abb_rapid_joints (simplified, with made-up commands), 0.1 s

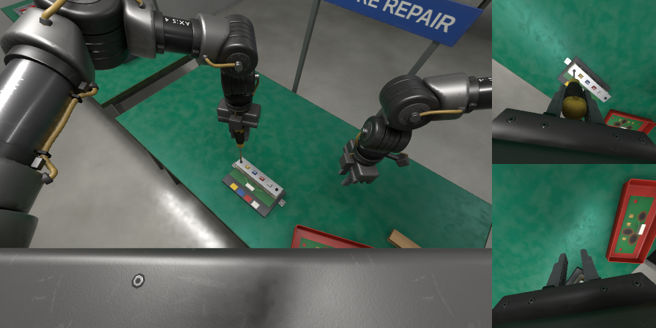R joints 94 45 -118 126 -68 -12 78, 397 -299 962, 0 0 -100, -100 0 0, 26. L joints 97 0 -111 85 -70 9 -19, 519 18 1010, -1 0 -100, -24 -97 0, 32. Torso joints 848. Base. Head 0 60. Camera 117 0 1527, 50 0 -87, 0 -100 0
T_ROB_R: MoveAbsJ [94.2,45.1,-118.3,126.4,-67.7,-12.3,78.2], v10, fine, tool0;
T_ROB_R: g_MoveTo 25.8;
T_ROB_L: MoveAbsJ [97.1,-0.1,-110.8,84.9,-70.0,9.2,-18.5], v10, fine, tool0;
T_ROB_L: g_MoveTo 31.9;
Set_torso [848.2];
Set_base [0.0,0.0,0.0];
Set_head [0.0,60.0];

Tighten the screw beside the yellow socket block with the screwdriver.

T_ROB_R: MoveAbsJ [94.9,45.2,-118.1,126.9,-68.0,-11.7,78.7], v30, fine, tool0;
T_ROB_L: MoveAbsJ [98.1,0.0,-111.1,85.8,-69.5,9.4,11.3], v40, fine, tool0;
T_ROB_L: g_MoveTo 0.0;
Set_torso [843.8];
